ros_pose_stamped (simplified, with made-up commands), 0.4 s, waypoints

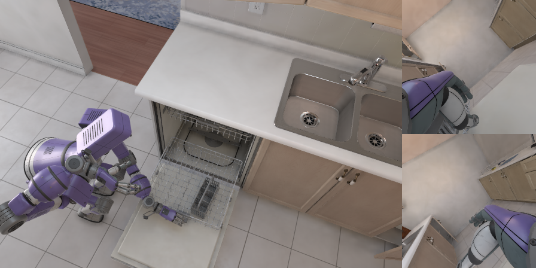R 483 -123 1003, 73 59 -35, 63 -78 0, 96, tips 15 -12 123, 21 106 124, 4 106 125, -13 107 122. L 636 -72 283, 59 -5 -80, -78 22 -59, 36, tips 15 -22 124, 21 -72 125, 5 -72 125, -12 -73 121. Camera 825 -555 2114, -9 53 -84, 97 24 4
right_pose: {position: {x: 0.4828, y: -0.1226, z: 1.0030}, orientation: {x: -0.776, y: -0.273, z: -0.536, w: 0.190}}
right_gripper: {position: 0.0960}
right_thumb: {thumb_x: 0.0149, thumb_y: -0.0120, thumb_z: 0.1231}
right_index: {index_x: 0.0211, index_y: 0.1056, index_z: 0.1242}
right_middle: {middle_x: 0.0039, middle_y: 0.1063, middle_z: 0.1253}
right_ring: {ring_x: -0.0125, ring_y: 0.1067, ring_z: 0.1216}
left_pose: {position: {x: 0.6356, y: -0.0718, z: 0.2828}, orientation: {x: -0.585, y: 0.747, z: -0.215, w: 0.230}}
left_gripper: {position: 0.0356}
left_thumb: {thumb_x: 0.0155, thumb_y: -0.0215, thumb_z: 0.1243}
left_index: {index_x: 0.0213, index_y: -0.0722, index_z: 0.1253}
left_middle: {middle_x: 0.0045, middle_y: -0.0721, middle_z: 0.1247}
left_ring: {ring_x: -0.0120, ring_y: -0.0729, ring_z: 0.1213}

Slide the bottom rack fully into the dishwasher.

left_pose: {position: {x: 0.6428, y: -0.0292, z: 0.2832}, orientation: {x: -0.602, y: 0.734, z: -0.209, w: 0.234}}
left_thumb: {thumb_x: 0.0154, thumb_y: -0.0216, thumb_z: 0.1243}
